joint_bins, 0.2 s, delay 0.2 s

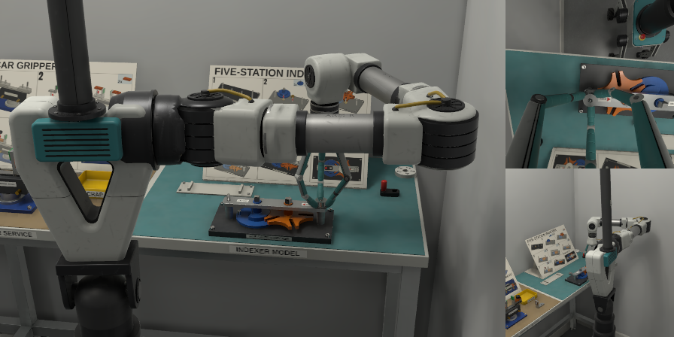R joints 85 106 -80 126 -88 90 145, 289 -436 70, 0 0 -100, 57 82 0, 20, tips 0 -16 198, 16 6 199, -13 10 199. Torso joints 312. Base. Camera -999 -286 766, 90 0 -43, -1 -100 -2

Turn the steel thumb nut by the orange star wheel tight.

130 127 127 128 128 129 141 42 128 128 128 127 130 129 127 127 129 128 128 128 128
